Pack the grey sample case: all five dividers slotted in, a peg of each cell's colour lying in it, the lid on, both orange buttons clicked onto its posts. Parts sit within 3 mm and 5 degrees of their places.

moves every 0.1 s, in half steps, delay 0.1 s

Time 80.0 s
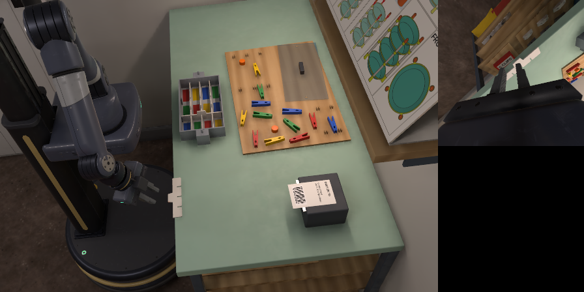C550 R432760420543588520527467590023e393638456

R500516511547534476500
R502516510546534475500
R502516510543534473500
R501514508542534470500
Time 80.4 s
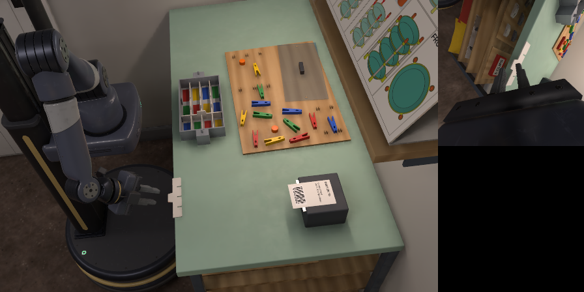C550 R432764422564569534539433563023e389647443

R500514506539534467500
R500512504538534465500
R500512504536536463500
R499512503532536460500
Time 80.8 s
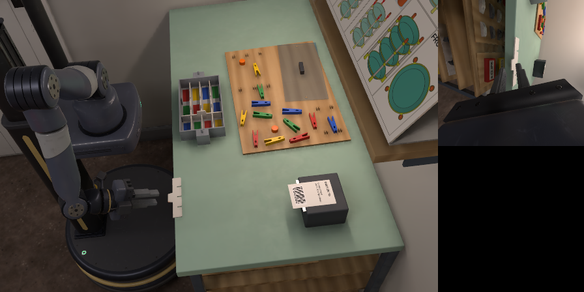C550 R432767423587540530531410530023e382660429

R499512503530532459500
R498512501526530461500
R497508499519524470500
R498504501512516481500
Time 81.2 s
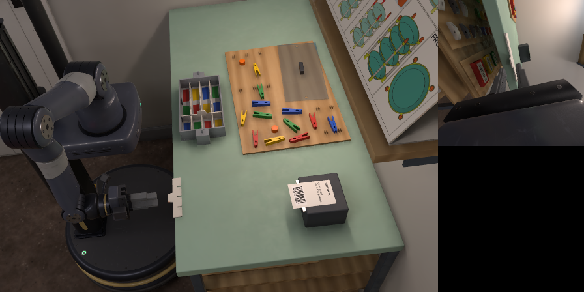C550 R432769423599508513507400504023e374678418

R498502501505508490500
R501500502
R501498502500500500500
hold
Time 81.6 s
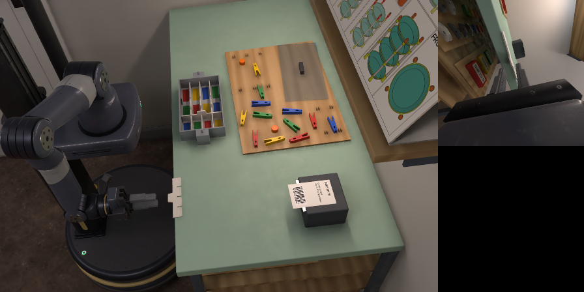C550 R431770423600501507500400501023e372685415

R501500502
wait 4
R510500503
R520500503502498499500
R530500506
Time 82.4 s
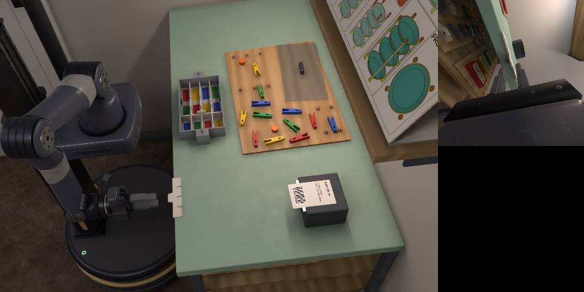C550 R431770423600501507501400500023e373685415

R534500507502498499500
R532500505
R525500504
R522500502
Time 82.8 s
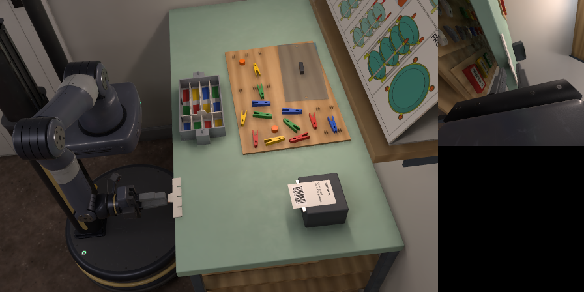C550 R439770424600500509500400499023e380685414

R518500504
R510498503
hold
hold
